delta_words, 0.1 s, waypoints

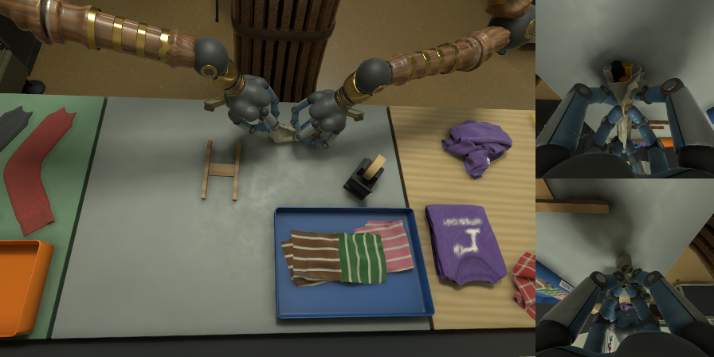R 53 714 461, 51 86 0, 61 -36 71, 3, tips 0 -10 180, 13 3 180, -2 13 177, -15 1 179. L 157 772 466, -47 88 -5, 69 33 -65, 26, tips 0 28 173, 21 -5 170, 0 -17 168, -20 0 169. Base. Camera 800, 6 93 37, 100 -7 0

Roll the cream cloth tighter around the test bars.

R left 2 up 2 near 1 tipleft 1 close 3t500526482i462497472m502471479r536499474 L right 1 down 1 away 1 tipleft 1 close 16t500492497i492505496m500503500r506500497 B500501500
